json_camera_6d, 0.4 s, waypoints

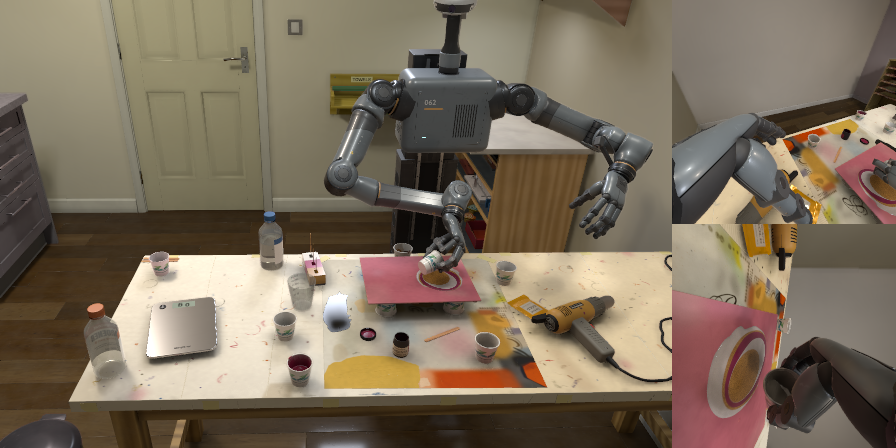R 276 104 1496, -72 69 -7, 49 42 -76, 42, tips 17 16 123, 26 75 124, 6 75 124, -13 41 62. L 625 -22 1372, -62 65 43, 10 -48 87, 96, tips 17 13 122, 29 -106 123, 6 -107 125, -18 -107 121. Base. Camera 1683, 1 -88 -48
{"right": {"position": [0.276, 0.104, 1.496], "rotation": [0.496, 0.585, 0.642, 0.487, 0.424, -0.763], "gripper": 0.042, "thumb": [0.017, 0.016, 0.123], "index": [0.026, 0.075, 0.124], "middle": [0.006, 0.075, 0.124], "ring": [-0.013, 0.041, 0.062]}, "left": {"position": [0.625, -0.022, 1.372], "rotation": [-0.775, -0.587, -0.236, 0.098, -0.480, 0.872], "gripper": 0.096, "thumb": [0.017, 0.013, 0.122], "index": [0.029, -0.106, 0.123], "middle": [0.006, -0.107, 0.125], "ring": [-0.018, -0.107, 0.121]}, "base": [0.000, 0.000, 0.000]}

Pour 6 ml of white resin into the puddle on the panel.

{"right": {"position": [0.279, 0.103, 1.496], "rotation": [0.414, 0.653, 0.634, 0.484, 0.432, -0.761], "gripper": 0.028, "thumb": [0.017, 0.020, 0.123], "index": [0.026, 0.074, 0.124], "middle": [0.006, 0.073, 0.124], "ring": [-0.013, 0.041, 0.062]}, "left": {"position": [0.625, -0.022, 1.372], "rotation": [-0.774, -0.587, -0.236, 0.098, -0.480, 0.872], "gripper": 0.096, "thumb": [0.017, 0.013, 0.122], "index": [0.029, -0.106, 0.123], "middle": [0.006, -0.107, 0.125], "ring": [-0.018, -0.107, 0.121]}, "base": [0.000, 0.000, 0.000]}
